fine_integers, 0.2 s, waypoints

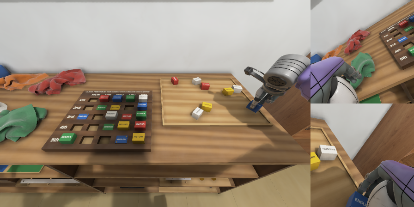R 462 -515 861, 1 0 -100, 35 -94 0, 25, tips 15 25 124, 24 65 126, 6 66 125, -10 40 62. L 300 474 993, 0 0 -100, -100 0 0, 96, tips 15 12 123, 21 -106 124, 4 -106 125, -13 -107 122. Base. Head -10 44. Camera 194 -15 1210, 70 -13 -70, -18 -98 0
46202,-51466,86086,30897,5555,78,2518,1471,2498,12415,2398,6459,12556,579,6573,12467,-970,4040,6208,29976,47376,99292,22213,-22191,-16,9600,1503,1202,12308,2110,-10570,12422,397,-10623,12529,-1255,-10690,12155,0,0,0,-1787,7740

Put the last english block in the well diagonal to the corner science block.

46291,-49235,88622,30834,6050,-38,1053,1602,3999,12040,2281,5633,12324,570,5933,12260,-970,4038,5940,29974,47383,99288,22213,-22191,-17,9600,1502,1198,12309,2111,-10565,12424,397,-10619,12530,-1256,-10691,12154,-8,-12,0,-1784,7740
